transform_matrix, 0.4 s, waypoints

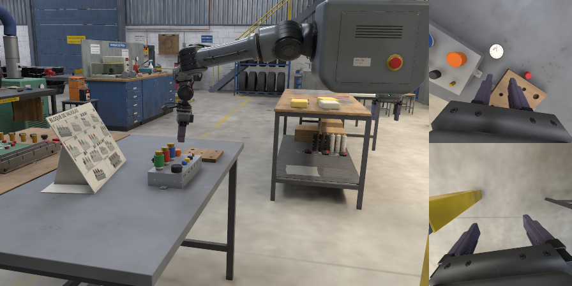R 518 -289 205, 0 0 -100, 0 100 0, 94. L 390 649 107, -2 9 -100, 98 21 0, 35. Base. Camera -1269 420 485, 97 5 -23, 5 -100 2
right matrix: -1.000 0.001 0.000 0.518 0.001 1.000 -0.001 -0.289 0.000 -0.001 -1.000 0.205; gripper: 0.094
left matrix: -0.214 0.977 -0.024 0.390 0.972 0.215 0.091 0.649 0.094 -0.004 -0.996 0.107; gripper: 0.035
base: 0.000 0.000 0.000

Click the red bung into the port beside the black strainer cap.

right matrix: -1.000 0.001 0.000 0.518 0.001 1.000 0.000 -0.289 0.000 0.000 -1.000 0.205
left matrix: 0.133 0.991 0.021 0.471 0.980 -0.135 0.149 0.672 0.151 0.001 -0.989 0.076
